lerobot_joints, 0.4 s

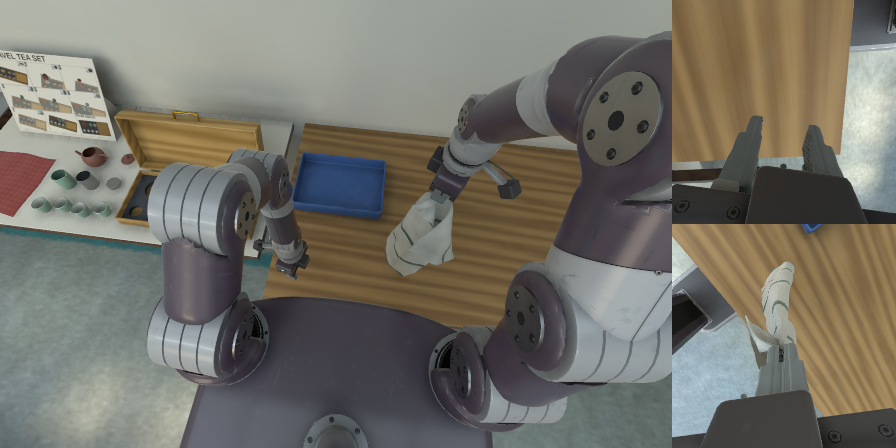R joints -7 11 7 124 0 33 -59, 390 -146 471, 10 1 -99, 91 -40 9, 3. L joints -3 44 75 61 5 -2 -107, 326 175 97, 1 0 -100, -97 25 -1, 40. Torso joints 964. Base. Head 8 62. Camera 6 9 1020, 46 7 -88, 14 -99 0
{"right_j1.pos": -7.4, "right_j2.pos": 10.9, "right_j3.pos": 7.0, "right_j4.pos": 123.5, "right_j5.pos": 0.1, "right_j6.pos": 32.6, "right_j7.pos": -59.0, "right_grip.pos": 3, "left_j1.pos": -3.0, "left_j2.pos": 44.4, "left_j3.pos": 75.2, "left_j4.pos": 61.3, "left_j5.pos": 5.2, "left_j6.pos": -1.6, "left_j7.pos": -106.9, "left_grip.pos": 43, "t1.pos": 963.7, "forward.pos": 0.0, "left.pos": 0.0, "turn_left.pos": 0.0, "pan.pos": 8.1, "tilt.pos": 62.0}

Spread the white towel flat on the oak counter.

{"right_j1.pos": -7.2, "right_j2.pos": 10.8, "right_j3.pos": 7.1, "right_j4.pos": 123.1, "right_j5.pos": -0.1, "right_j6.pos": 33.2, "right_j7.pos": -76.5, "right_grip.pos": 0, "left_j1.pos": -3.1, "left_j2.pos": 44.4, "left_j3.pos": 75.2, "left_j4.pos": 61.3, "left_j5.pos": 5.2, "left_j6.pos": -1.6, "left_j7.pos": -106.9, "left_grip.pos": 43, "t1.pos": 963.7, "forward.pos": 0.0, "left.pos": 0.0, "turn_left.pos": 0.0, "pan.pos": 8.1, "tilt.pos": 62.0}
